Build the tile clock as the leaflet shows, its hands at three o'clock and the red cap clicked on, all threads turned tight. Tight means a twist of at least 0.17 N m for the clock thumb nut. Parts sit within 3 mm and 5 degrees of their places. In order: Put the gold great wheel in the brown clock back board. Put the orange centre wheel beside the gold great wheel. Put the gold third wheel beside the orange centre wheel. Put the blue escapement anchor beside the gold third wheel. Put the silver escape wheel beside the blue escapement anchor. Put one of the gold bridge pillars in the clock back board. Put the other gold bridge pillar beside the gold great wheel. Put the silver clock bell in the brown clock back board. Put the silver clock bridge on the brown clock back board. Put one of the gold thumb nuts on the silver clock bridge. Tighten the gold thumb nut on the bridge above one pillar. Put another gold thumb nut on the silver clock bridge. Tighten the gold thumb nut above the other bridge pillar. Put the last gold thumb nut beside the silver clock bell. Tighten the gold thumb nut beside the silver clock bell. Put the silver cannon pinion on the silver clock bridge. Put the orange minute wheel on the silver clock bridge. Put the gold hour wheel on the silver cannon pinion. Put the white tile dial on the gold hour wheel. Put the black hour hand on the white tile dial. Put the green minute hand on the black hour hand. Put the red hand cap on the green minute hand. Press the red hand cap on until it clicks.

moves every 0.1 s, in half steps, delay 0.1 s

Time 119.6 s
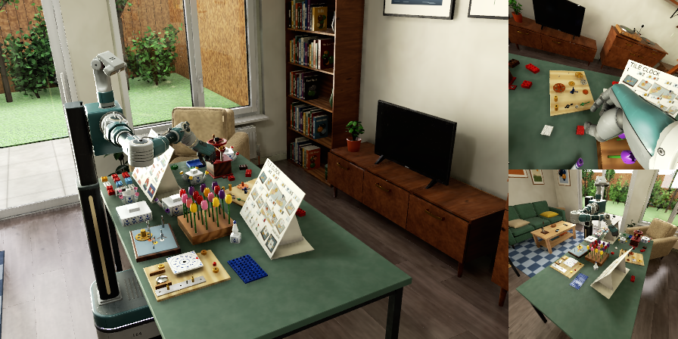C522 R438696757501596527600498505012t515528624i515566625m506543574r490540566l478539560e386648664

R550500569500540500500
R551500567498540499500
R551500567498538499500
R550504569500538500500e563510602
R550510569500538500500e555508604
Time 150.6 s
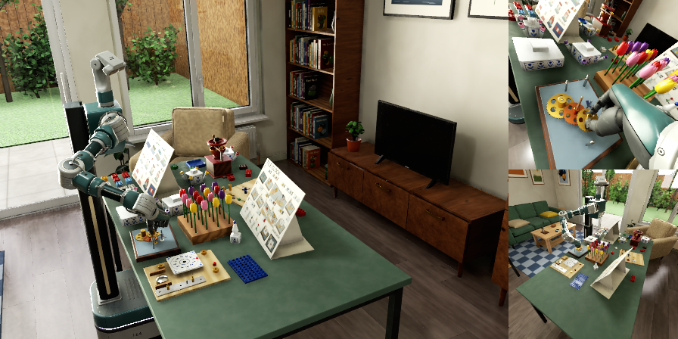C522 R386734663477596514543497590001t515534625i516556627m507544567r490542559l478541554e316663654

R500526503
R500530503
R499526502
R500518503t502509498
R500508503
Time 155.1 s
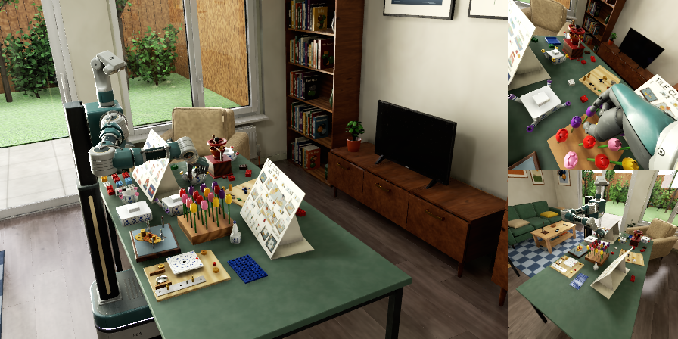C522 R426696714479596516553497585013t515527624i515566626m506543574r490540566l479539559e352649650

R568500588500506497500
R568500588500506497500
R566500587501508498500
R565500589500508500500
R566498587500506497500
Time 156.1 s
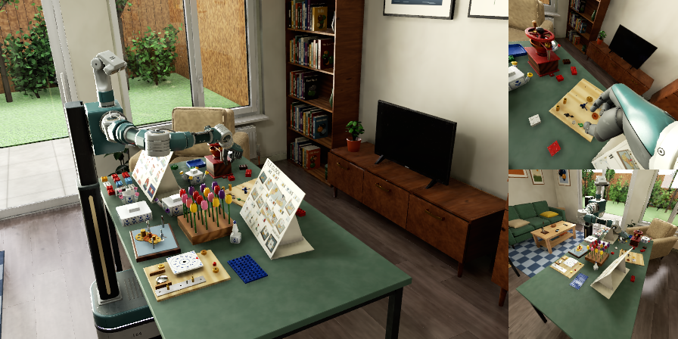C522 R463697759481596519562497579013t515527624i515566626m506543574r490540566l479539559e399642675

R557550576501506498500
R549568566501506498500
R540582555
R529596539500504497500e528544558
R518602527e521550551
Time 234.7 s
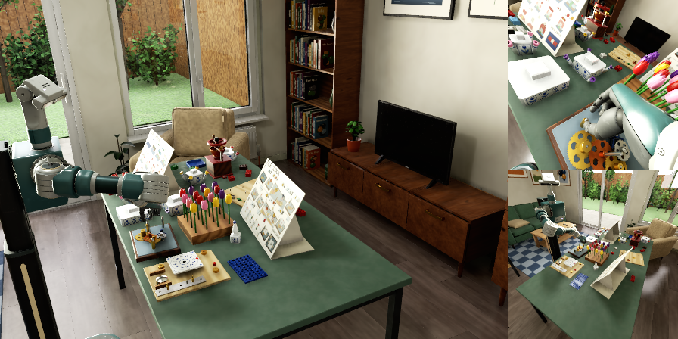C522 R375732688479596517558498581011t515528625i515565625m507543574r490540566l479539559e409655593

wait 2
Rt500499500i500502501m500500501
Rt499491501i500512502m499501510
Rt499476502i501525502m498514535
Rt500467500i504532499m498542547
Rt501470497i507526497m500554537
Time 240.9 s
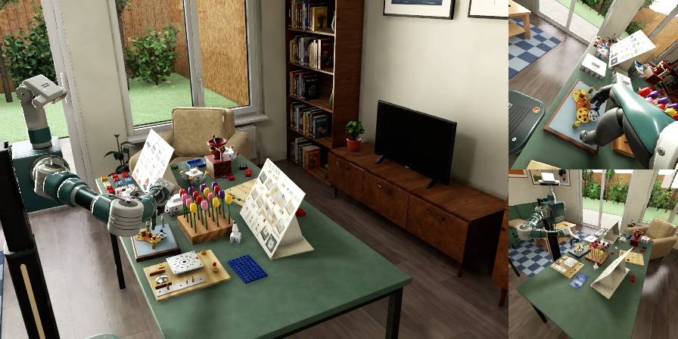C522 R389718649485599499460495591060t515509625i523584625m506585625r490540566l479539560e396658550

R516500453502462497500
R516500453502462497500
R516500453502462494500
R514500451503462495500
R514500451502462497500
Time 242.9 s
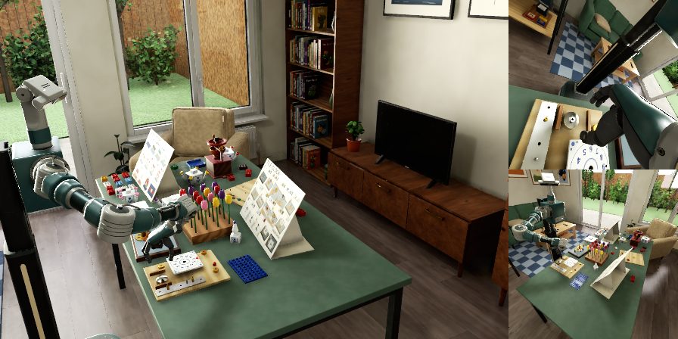C522 R405731603498600500400498492060t515509625i523584625m506585625r490540566l479539560e391660543

R497504500
hold
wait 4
R497508500e504498505
R497522498500498500500
R497542493
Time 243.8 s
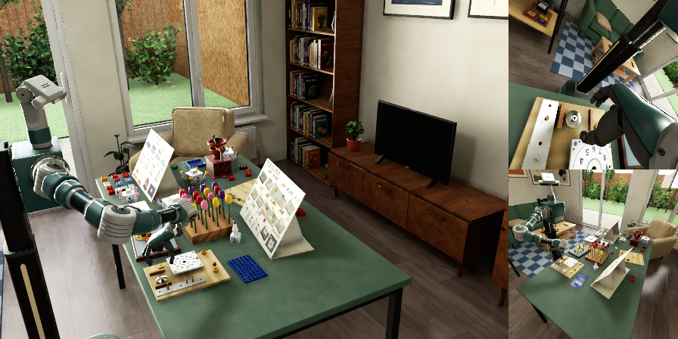C522 R405733603498600500400498493060t515509625i523584625m506585625r490540566l479539560e391660544

R497556491
R498554486
R498542486
R500528490
R498518496
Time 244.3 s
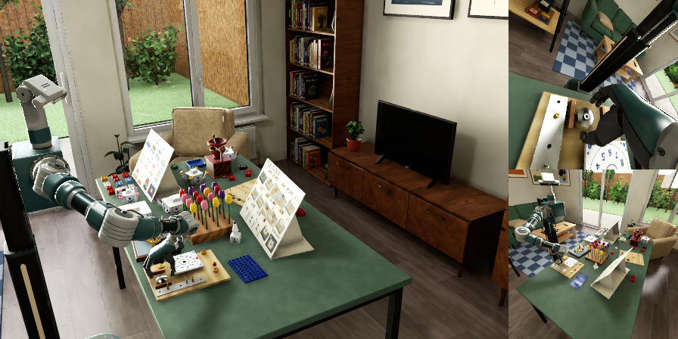C522 R405745600498600500400498492060t515509625i523584625m506585625r490540566l479539560e391664545

hold
R497502500
hold
hold
R497502500
R497504500
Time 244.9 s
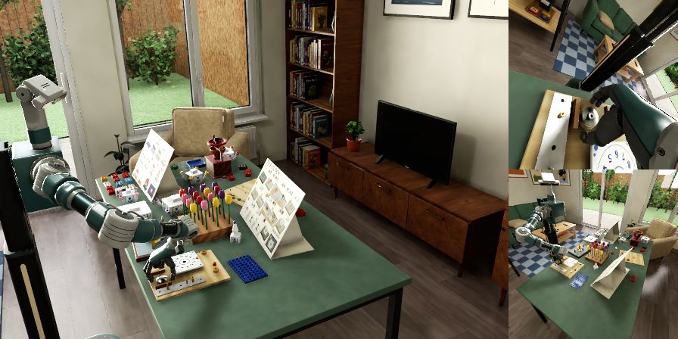C522 R405748599498600500400498492060t515509625i523584625m506585625r490540566l479539560e391665545

hold
R498500503
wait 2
R498502499
R498506499
hold
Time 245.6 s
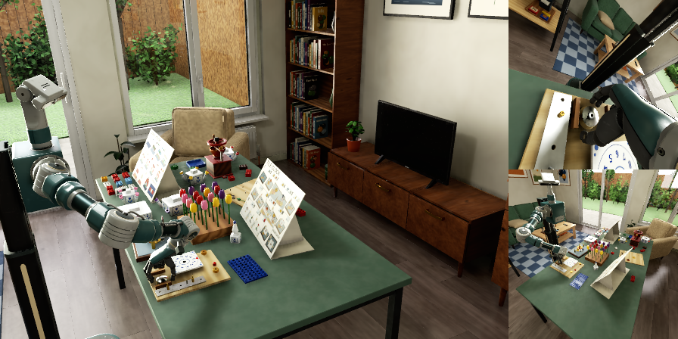C522 R405749599498600500400498492060t515509625i523584625m506585625r490540566l479539560e391665546

hold
hold
R497504500
Rt499500500
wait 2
R496502502
R494498501t500503500i500497500m500497500
Rt500505500i500495500m500495500
Ri500495500m500495500
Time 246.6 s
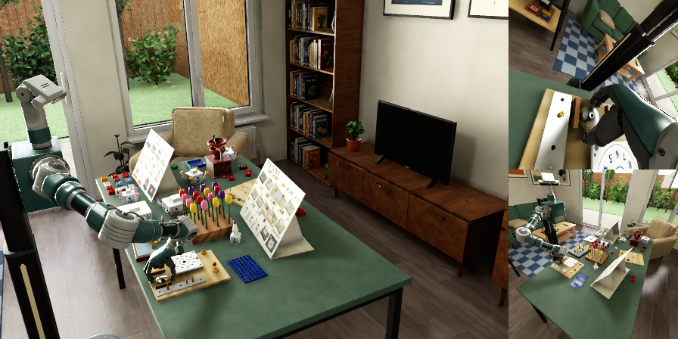C522 R405749599498600500400499492057t515511624i523583625m506583625r490540566l479539560e391665546

Rt500504500i500495500m500495500
R496500502t500504500i500495500m500495500
Rt500504500i500495500m500495500
Rt500504500i500495500m500495500
Rt499504500i500495500m500495500
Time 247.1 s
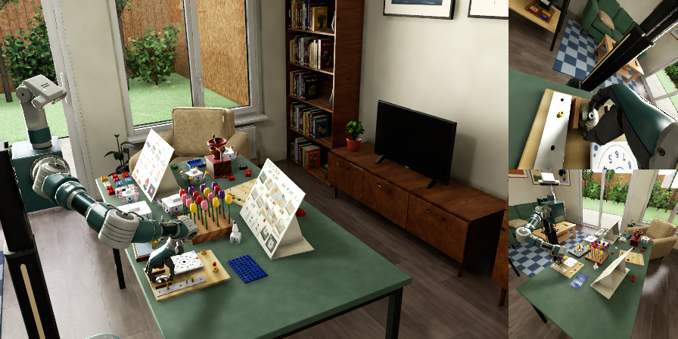C522 R405749600498600500400498492044t516515625i523574625m506575625r490540566l479539560e391665546

Rt499505500i500495500m500495500
Rt499500500i500501500m500495500
Rt500503500i500499500m500499500
Rt500507499i500497499m500498499r500500498l500500498
Rt500508499r500500497l501500497
Rt500508499m500497499r500500497
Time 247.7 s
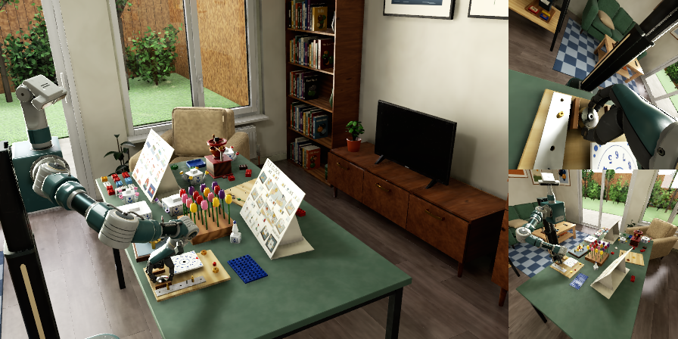C522 R405749600498600500400498492040t515516625i524572625m506571626r490540566l478539559e391665546

Rr500500497l501500497
Rr500500497
Rl500501498
R497498500
R497488500r500501498l500501499
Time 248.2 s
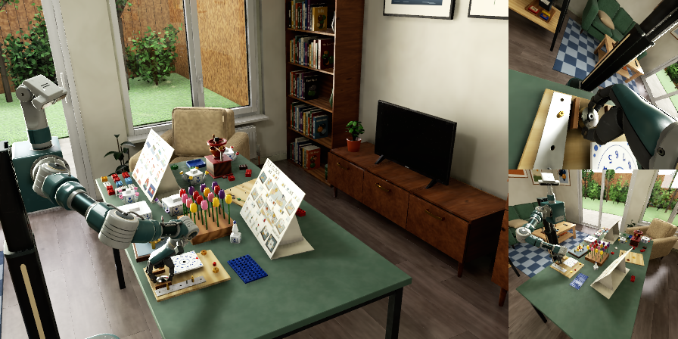C522 R405749600498600500400498492039t515517625i524571625m506571625r490540561l479540555e391665546

R499472502
R501446506500502500500
R500426514500506500500e500472490
R504414537500514500500e507470500
R505414562500520500500
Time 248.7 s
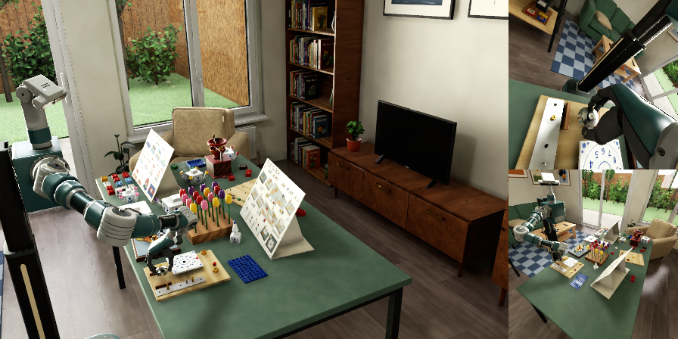C522 R405737602498600500400498495039t515517625i524571625m506571625r490541559l479540554e391662544

R509436589500530500500
R510464605500536500500
R512486613500540500500
R510494612500540500500e530512558
R503498612500540500500e528510558
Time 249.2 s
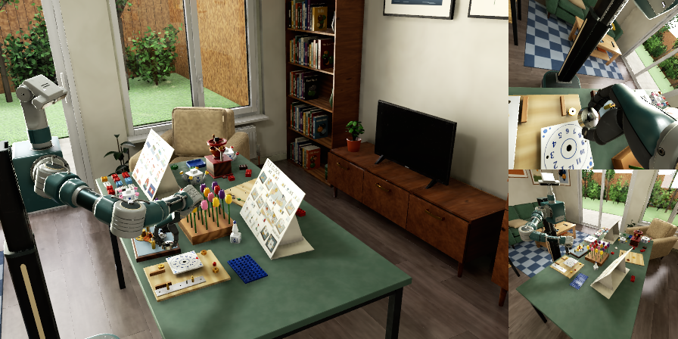C522 R408726626498600501403498524039t515517625i524571625m506571625r490541559l479540554e397661553

R498500611501540498500e522510552
R490500610503540500500t502507499i499497500r499501499l500500499e519512553
R482500607503540500500
R473498605501540498500
R466500605501540498500
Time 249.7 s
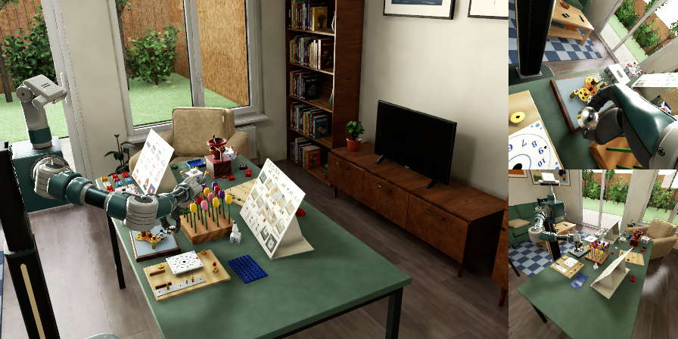C522 R407725654498600501417498556039t516517624i523572626m506571625r490542559l478541553e403663567

R457500607501538498500e512506550
R451500605501540498500t499506499i500496499e512500552
R448498603502540497500e511498554
R446500599504538498500e509500560
R449502591503534500500e507500563
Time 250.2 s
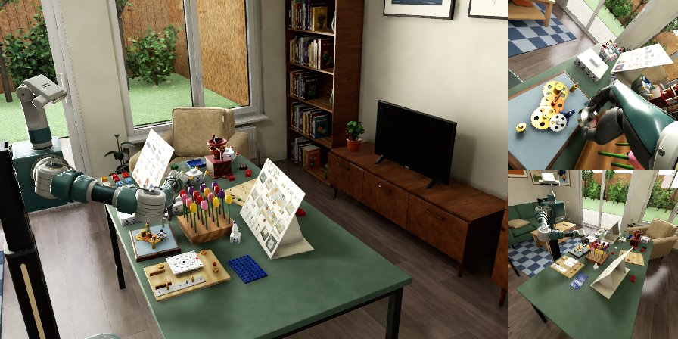C522 R396725681500600502442499582039t516517624i524571625m506571625r490542558l478540553e406664581

R456504577501530498500e504498557
R471510548501520498500e501502537
R484518523e499508519
R494514505
R497506500500502500500
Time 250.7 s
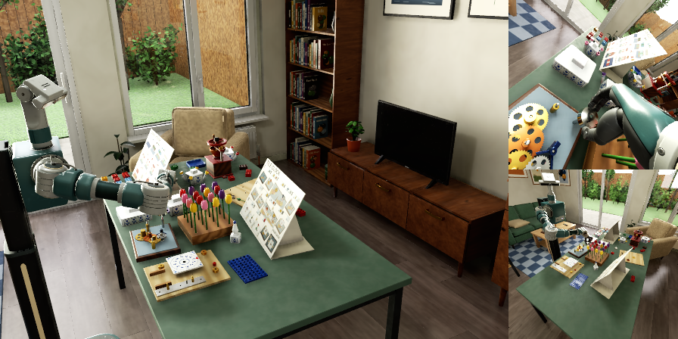C522 R389728695501600502458498591039t515517624i524571625m506571625r490542558l478540553e407665593

R497500500
hold
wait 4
R497506500
R496514502
R496520502
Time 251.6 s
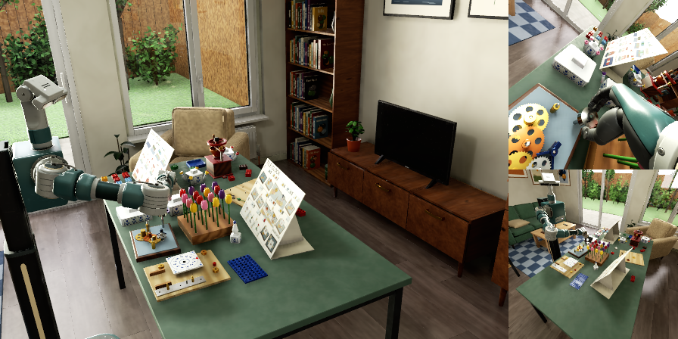C522 R389729695501600502459498591039t515517624i524571625m506571625r490542558l478540553e407665594

R496520502
R497520500
R497518500
R497516500
R499514502
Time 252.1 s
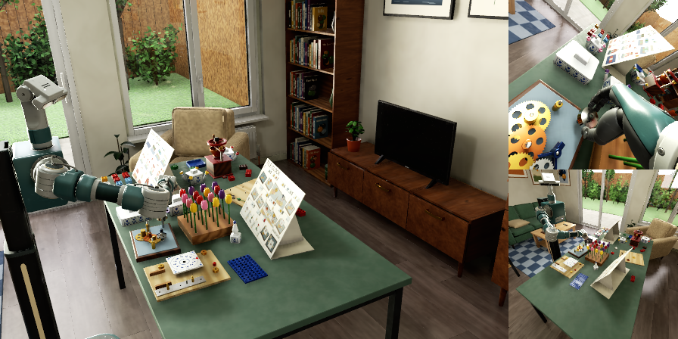C522 R389734695501600502459498591039t515517624i524571625m506571625r490542558l478540553e407668594

R499508502
R497502500
hold
hold
R497506500
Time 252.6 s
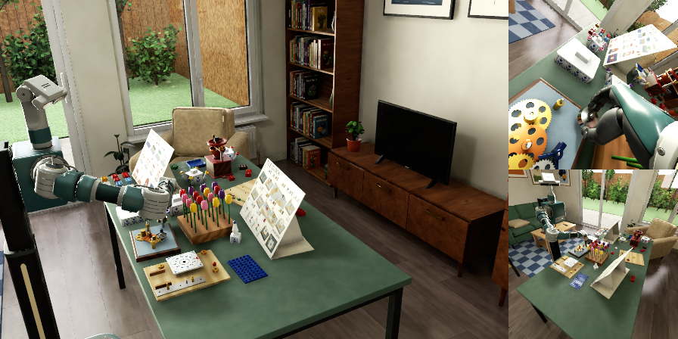C522 R389736695501600502459498591039t515517624i524571625m506571625r490542558l478540553e406669595

R497514500
R497516500
R499512502
R497506500
R497502500
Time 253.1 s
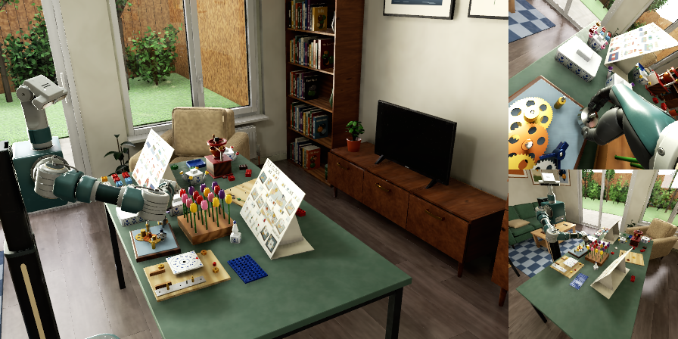C522 R389739695501600502459498591039t515517624i524571625m506571625r490542558l478540553e406671595

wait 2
R497500500
Rt500505500i500498500
Rt500502500i500499500m500499500
Rt500499500i500501500m500501500
Rt500499500i500501500m500502500
Rt500498500i500502500m500502500
Rt500498500i500503500m500503500
R497498500t500495500i500507500m500507500r500500501l500500501
Rt500497500i500507500m500507500r500500503l500500503
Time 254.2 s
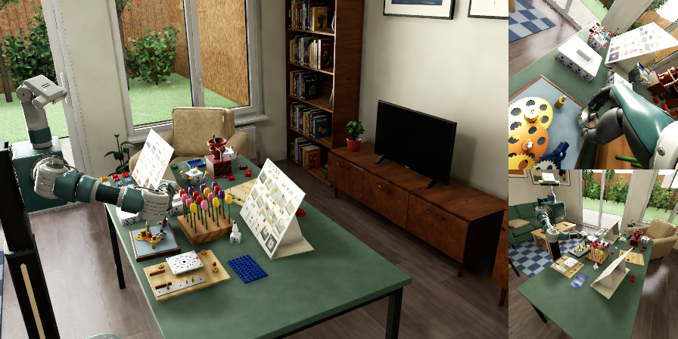C522 R389739695501600502459498591044t515514624i524574625m506574625r490542558l478540553e406671595

Rt500499500m500505500r500500504
Rt500501500l500500503
Rr500500502
Rr500500502l500500502
Rr500500502
hold
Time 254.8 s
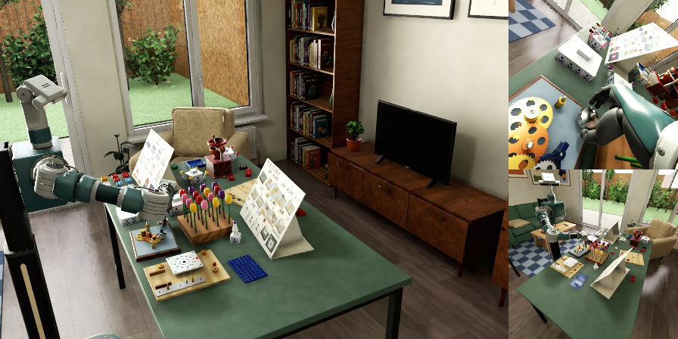C522 R389739695501600502459498591053t515512624i524581625m506581626r490542564l478540558e406671595

Rr500499501l501499501
R499498502r500499501
R499488502
R497474500r500499501
R498448499e508470496
R500430493t500503500i500497500m500497500e511458488
R511432464i500498500m500498500
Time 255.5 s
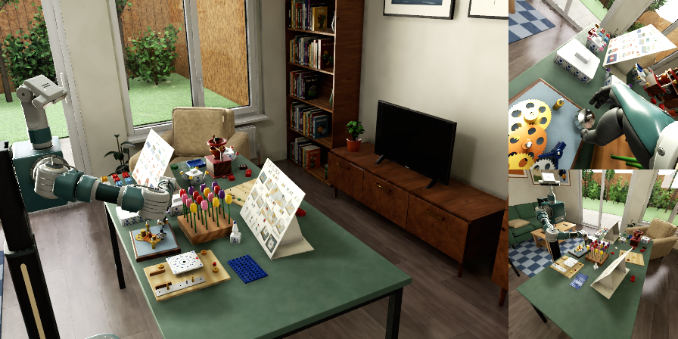C522 R389734695501600502459498591053t515512624i524581625m506581626r490540566l478539559e407668594

R523450426t500506499i500497500m500497499r500500498l501500498
R532472401499498502500t500501500i500499500m500499500r500501500l501500500
R535490393t500504500i500497500m500497500r500501499
R535500393t500499500i500499500m500499500r500500501e476490398
R534500392l500500501e471484402
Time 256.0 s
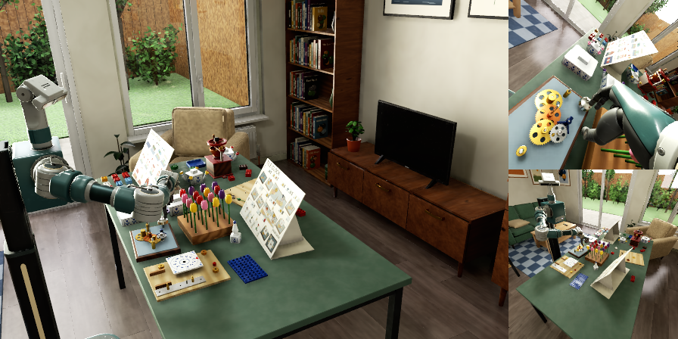C522 R395723676500600502458498591045t515517624i524577625m506577625r490540565l479539559e406662575

R537500391i500501500m500501500
R537502391
R537500391497498500500
R535500390
R537500391500498500500
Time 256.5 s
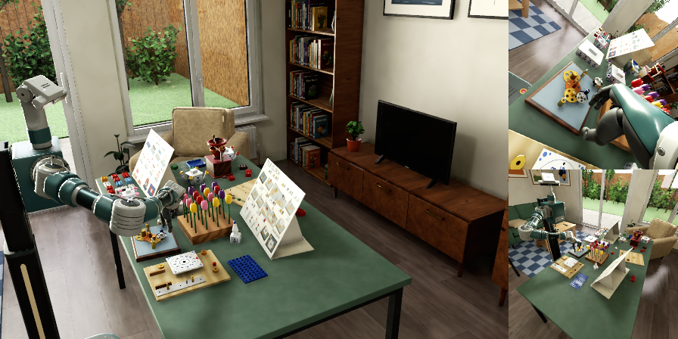C522 R405723648500600502457498590046t515516624i524577625m506577625r490540566l479539560e396659550

R537500391500498500500e452478435
R538500390
R537500391
R535502390497498500500
R537502391
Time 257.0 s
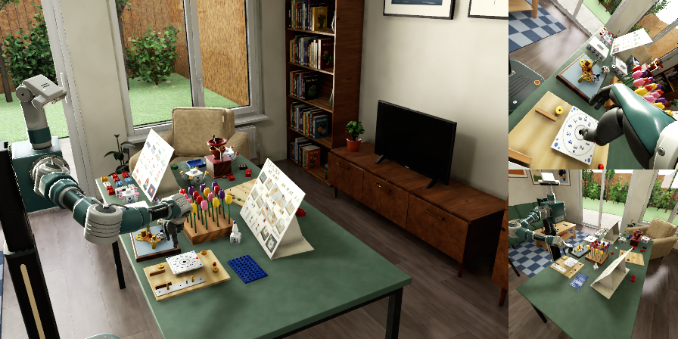C522 R415723619500600503456497590046t515516624i524577625m506577625r490540566l479539560e383654534

R536518396
R532536405
R520558429
R512566458
R503556482
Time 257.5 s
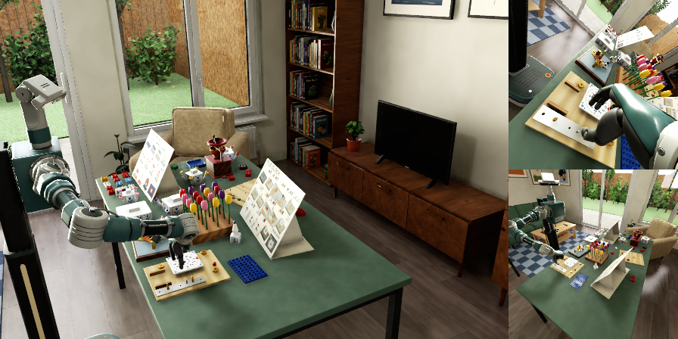C522 R423730594499600502455497589046t515516624i524577625m506577625r490540566l479539560e377653528

R501536496
R497516500
hold
hold
hold
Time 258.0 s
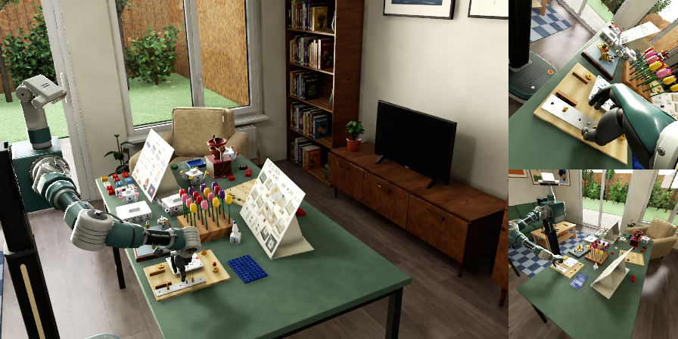C522 R424739591499600502455498589046t515516624i524577625m506577625r490540566l479539560e378656529

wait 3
R497506500
R496516499500498500500
R493530500
R494538501e512506511
R496536499e512506511
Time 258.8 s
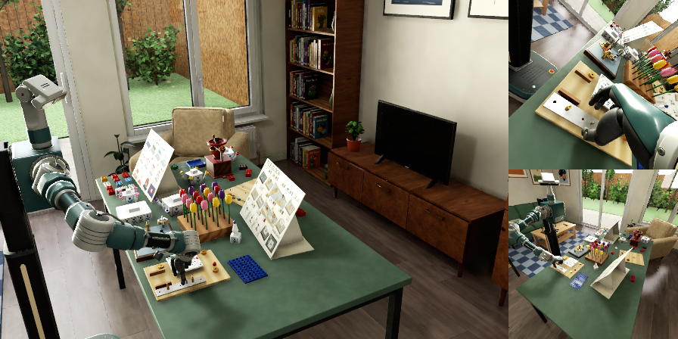C522 R423743591499600502454498589046t515516624i524577625m506577625r490540566l479539560e379657530

R498526499e509508508
R496518499e503510507
R496512502
R496508502
R499502502
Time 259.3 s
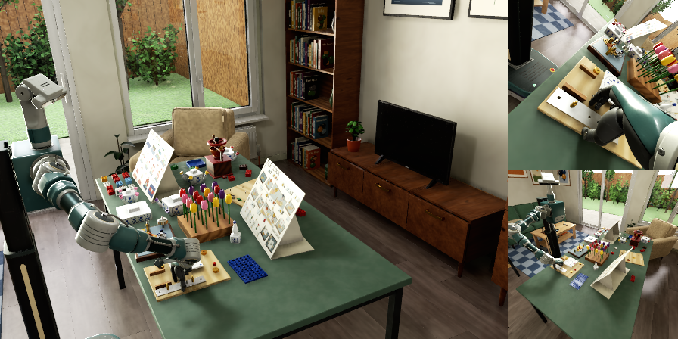C522 R423749591499600502454498589046t515516624i524577625m506577625r490540566l479539560e381659532

hold
hold
Rt499501501
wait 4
R498500499t499503500i500497500m500497500
Rt499505500i500495500m500495500
Rt499506499i500495500
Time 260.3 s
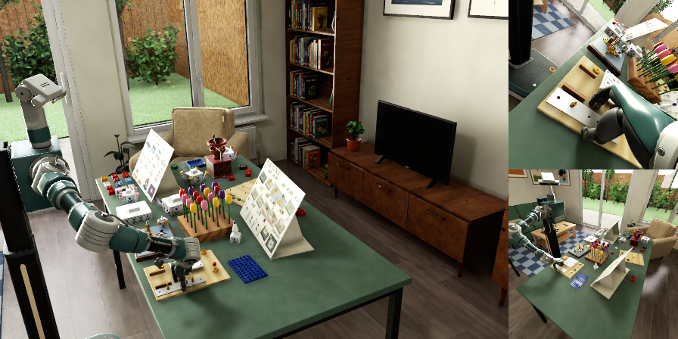C522 R423749591499600502455498589045t516517625i524577625m506576625r490540566l479539560e381659532

Rt499506499i500495500m500495500
Rt500506500i500495500m500495500
Rt500504500i500495500m500495500
R497498500t500501500i500499500m501500500
Rt500505499i499498499m500499499r500500499l500500499
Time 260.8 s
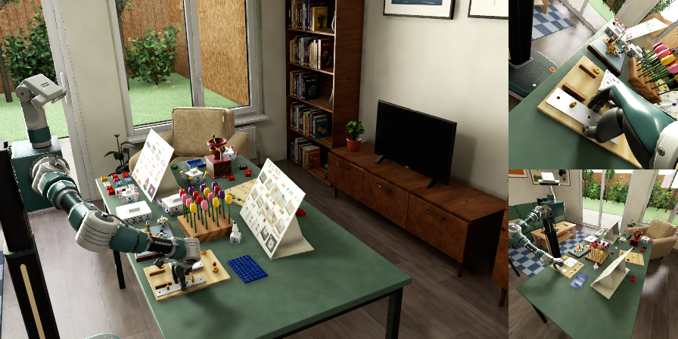C522 R424749591499600502454498589033t515522625i524569626m506570625r490540566l479539560e381659532

Rt500507498m500498499r500500497l500500497
Rt500508498i499496499m500496499
Rr500500497l501500497
Rr500500497
Rt501504500i500498500m500497500r500500497l500501498
Rt501504500i500498500m500497499r500500497l500500498
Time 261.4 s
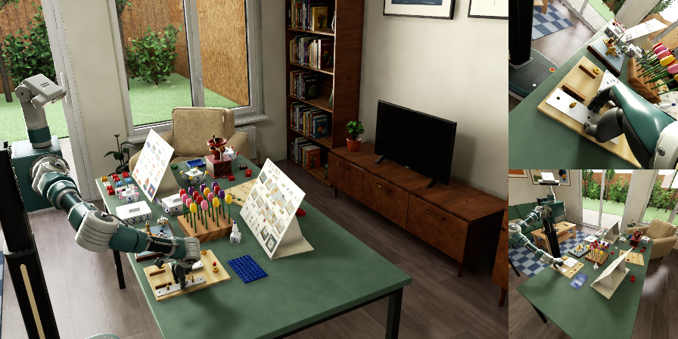C522 R423748591499600502454498589024t515528623i523566625m507567625r490540561l479540556e381659532

R506500502500504500500r500501497l500501498
R518500503500506500500l500501498
R532500503498510499500r500501498l500501498
R541500504498514499500r500501498l500501498
R545500505500516500500
